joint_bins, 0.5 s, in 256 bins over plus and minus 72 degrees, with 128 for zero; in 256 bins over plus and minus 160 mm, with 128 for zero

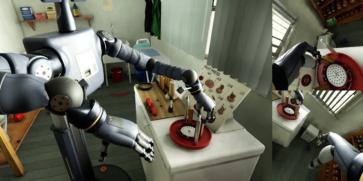R joints -2 109 -2 128 97 -39 10, 430 -311 326, 0 0 -100, 87 50 0, 96, tips 15 -12 123, 21 106 124, 4 106 125, -13 107 122, -28 104 102. L joints 51 33 -56 86 46 -61 17, 632 142 149, 1 1 -100, -90 44 0, 5, tips 14 -38 125, 24 -58 125, 6 -58 125, -10 -43 56, -22 -42 51. Torso joints 839. Base. Camera 579 -576 667, -33 82 -46, 93 35 -5

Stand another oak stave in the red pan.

128 128 128 128 128 128 128 255 128 128 128 128 128 128 128 128 128 128 128 128 128 128 128 126 128 128 127 127 130 128 0 128 128 128 128 128 128 128 128 128 128 128 128 128 128 128 128 128 128 128
